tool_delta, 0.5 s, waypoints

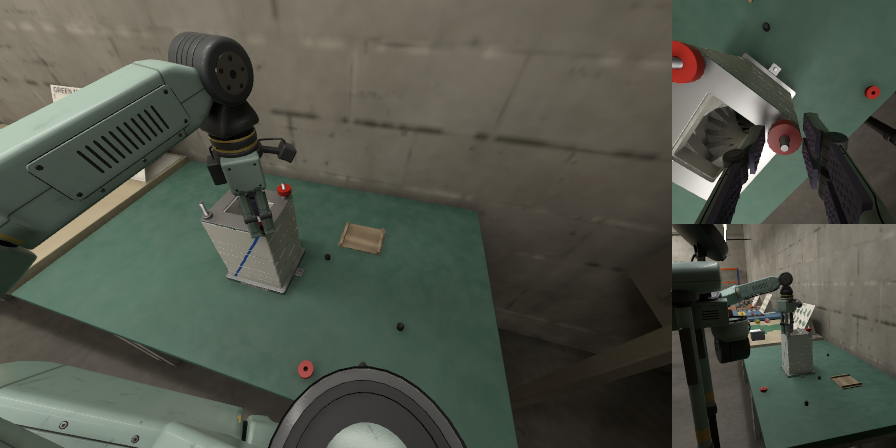R -146 322 330, 0 100 0, 37 0 -93, 37. Base. Camera 570, 0 71 70, 100 0 0

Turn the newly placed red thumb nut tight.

R501501500500500368500 B500500500
